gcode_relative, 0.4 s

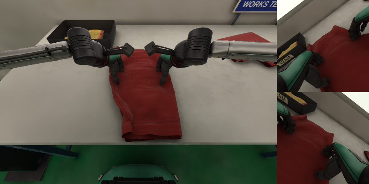R 532 -94 821, -1 12 -99, 100 1 0, 62, tips 15 7 124, 21 84 125, 4 85 126, -12 85 122, -27 85 109. L 535 81 819, -1 -12 -99, -100 9 0, 59, tips 15 -10 124, 21 -84 125, 4 -85 125, -12 -85 121, -28 -84 110. Base. Head 0 38. Camera 204 0 1153, 58 0 -81, 0 -100 0

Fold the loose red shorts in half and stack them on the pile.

T1 G91 G1 X0.1 Y0.1 Z-0.6 A0.0 B0.0 C0.0 S49.7
T1 M100 (thumb) 0.3 4.1 0.1
T1 M100 (index) -0.1 -6.9 0.0
T1 M100 (middle) 0.1 -5.8 -0.2
T1 M100 (ring) -0.1 -6.2 -0.1
T1 M100 (little) 0.1 -7.6 0.3
T2 G91 G1 X-0.5 Y-0.1 Z-0.4 A0.0 B0.0 C0.0 S47.4
T2 M100 (thumb) 0.3 -3.8 0.0
T2 M100 (index) -0.1 6.6 0.0
T2 M100 (middle) 0.1 2.6 -0.3
T2 M100 (ring) 0.0 6.1 0.0
T2 M100 (little) 0.2 5.0 -0.2
